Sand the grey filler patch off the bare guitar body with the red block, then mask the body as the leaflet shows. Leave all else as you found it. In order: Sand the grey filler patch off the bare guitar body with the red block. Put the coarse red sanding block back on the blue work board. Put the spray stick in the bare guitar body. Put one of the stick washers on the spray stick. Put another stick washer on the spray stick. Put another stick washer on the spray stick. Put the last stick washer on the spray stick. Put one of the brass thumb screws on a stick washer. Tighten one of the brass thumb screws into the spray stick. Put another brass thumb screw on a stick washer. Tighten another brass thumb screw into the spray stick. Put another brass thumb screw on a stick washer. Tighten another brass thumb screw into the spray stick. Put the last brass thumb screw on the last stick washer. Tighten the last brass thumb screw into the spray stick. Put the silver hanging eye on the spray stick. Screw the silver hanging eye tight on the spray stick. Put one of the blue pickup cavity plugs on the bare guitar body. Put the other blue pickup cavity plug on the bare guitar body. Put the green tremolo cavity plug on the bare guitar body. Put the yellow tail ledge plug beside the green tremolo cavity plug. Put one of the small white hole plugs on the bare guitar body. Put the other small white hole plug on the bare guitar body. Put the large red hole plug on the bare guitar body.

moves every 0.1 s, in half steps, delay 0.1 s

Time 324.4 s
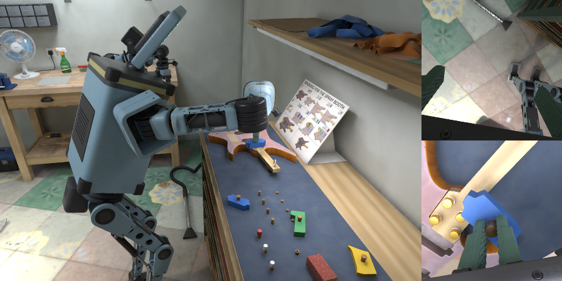C527 R546649531500600500471500404013e529586458 L431633661501600500550500414110e356595663

R494502610500494500500e506492606
R494504606500494498500
R495514588
R497524564502498500500
R500526534
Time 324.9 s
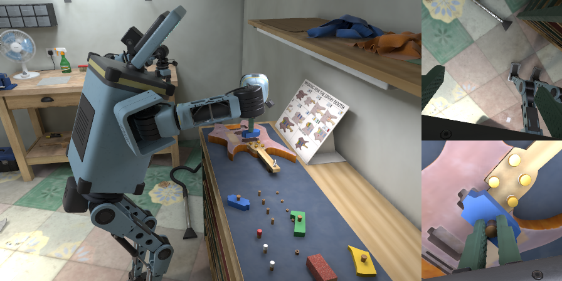C527 R545651561500600499475499403013e531586485 L431633661501600500551500414110e356595663

R500524510
R500516500
hold
hold
hold
R502504500
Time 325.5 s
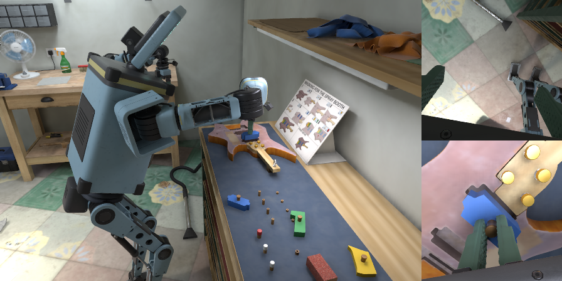C527 R545655564500600500476500403013e531589490 L431633661501600500550500414110e356595663

R504510500
R502514500
R500512500
R500510500
R500510500
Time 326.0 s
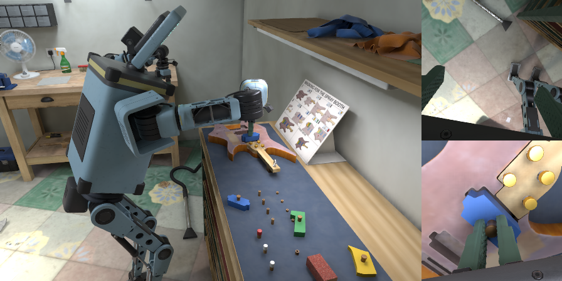C527 R545658564500600500476500403013e531591490 L431633661501600500550500414110e356595663

R502510500
R500510500
hold
hold
R500500500
R500492500
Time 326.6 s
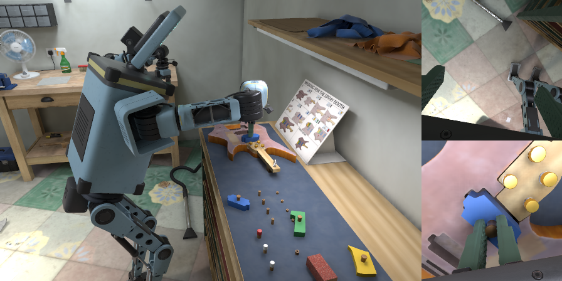C527 R545659564500600501476501403013e531591490 L431633660501600500550500414110e356595663

R498488500
R500484500e498484502
R500490500
hold
hold
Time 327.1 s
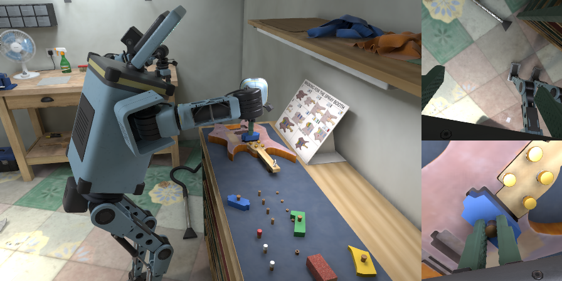C527 R545657564500600501476501403013e531589490 L431633661501600500551500414110e356594663

hold
hold
R500502498498500494500
R500506498498500490500
R500506500
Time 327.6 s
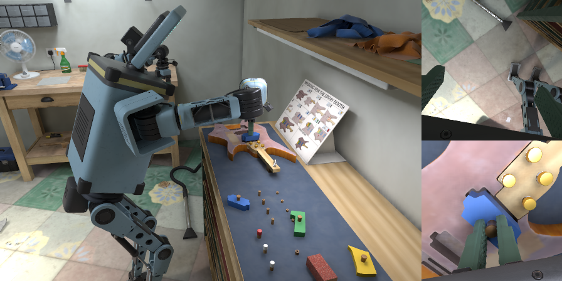C527 R545657564502600500476500403013e531589490 L431633661501600500550500414110e356594663

R502506502
R500508500
R500508500
R500508500
R500510500
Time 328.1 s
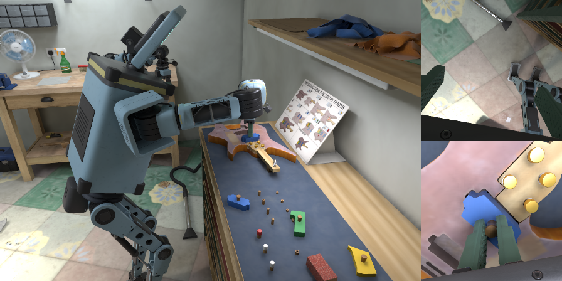C527 R545659564504600500476501403013e531590490 L431633661501600500550500414110e356594663

hold
hold
hold
R500512500
R500518500
R500524500
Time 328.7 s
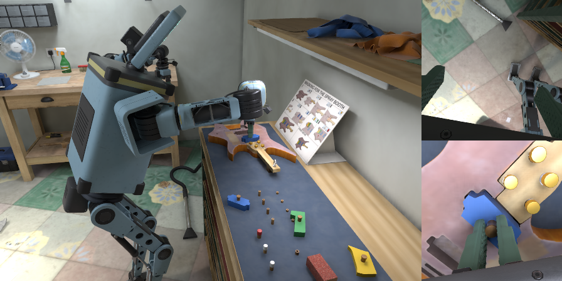C527 R545660564505600500476501403013e531590490 L431633661501600500550500414110e356594663

R500526500
R500528500
R500528500
R500530500
R500532500
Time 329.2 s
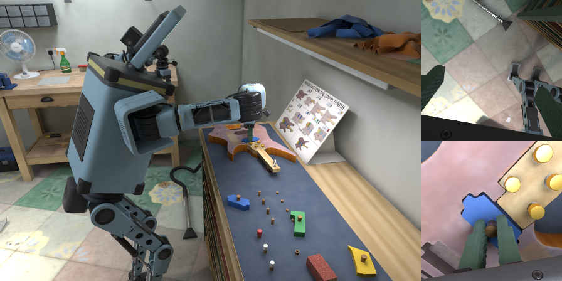C527 R545664564505600500476501403014e531592491 L431633660501600500550500414110e356594663

R500538500
R500546500
hold
hold
hold
hold
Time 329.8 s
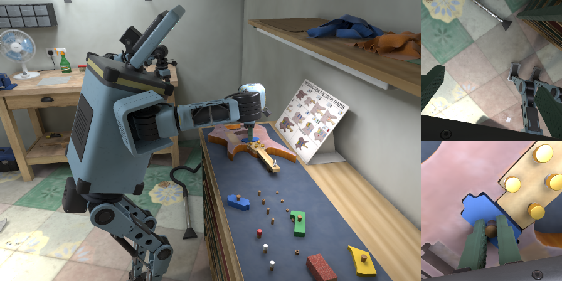C527 R545664564505600499476500403014e531593491 L431633660501600500550500414110e356594663

R500530500
R500514500
R500504500
R500498500
R500496500
